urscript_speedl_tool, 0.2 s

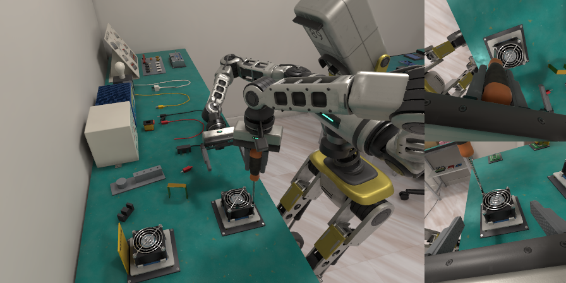R 30 569 654, 23 38 -90, -97 0 -25, 110. L 97 476 533, 0 100 -1, -96 0 30, 29. Base. Camera 694, -2 59 81, 100 3 0

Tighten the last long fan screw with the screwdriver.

speedl(in_tool([0.000, 0.000, 0.000, 0.00, 0.00, 0.00]), a=5) # right
rq_move(0) # right
speedl(in_tool([0.001, -0.001, 0.000, -0.03, -0.01, 2.07]), a=5) # left
rq_move(254) # left
set_base([0.000, 0.000, 0.00])
